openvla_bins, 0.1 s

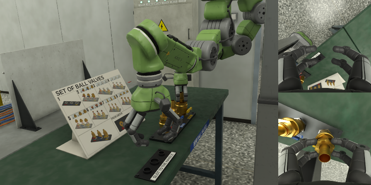R 213 42 1315, 8 95 29, 7 -29 95, 31, tips 19 -24 130, 18 23 130, -18 23 130, -18 -23 130. L 37 123 657, 8 95 29, -94 17 -29, 37, tips 19 27 130, 18 -26 131, -18 -26 130, -18 26 131. Base. Camera 532, -8 -95 -29

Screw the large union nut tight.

128 128 128 131 171 141 32 128 128 128 128 128 128 128 128 128 128 128 128 128 128 128 128 128 128 75 128 128 128 128 128 128 128 128 128 128 128 128 128 128 128
